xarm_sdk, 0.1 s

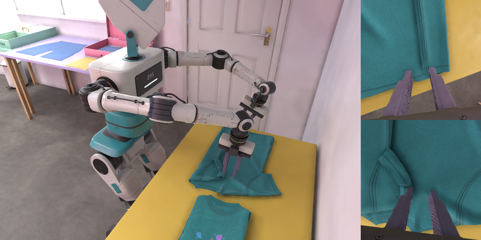R 555 -61 42, -9 -1 -100, 100 3 -9, 32. L 492 287 44, -40 -1 -92, -92 -3 40, 32. Base. Camera 752 -856 811, -40 74 -54, 88 47 -1
right.set_servo_cartesian([555.1, -61.1, 42.5, -174.6, 0.3, 92.0])
right.set_gripper_position(212)
left.set_servo_cartesian([491.8, 287.2, 43.6, 156.7, 0.0, -88.0])
left.set_gripper_position(213)
base.move(0.0, 0.0, 0.0)

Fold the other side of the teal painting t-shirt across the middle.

right.set_servo_cartesian([557.1, -62.0, 63.5, -177.8, -0.2, 92.0])
right.set_gripper_position(238)
left.set_servo_cartesian([499.3, 286.0, 62.0, 162.3, -0.1, -88.0])
left.set_gripper_position(239)
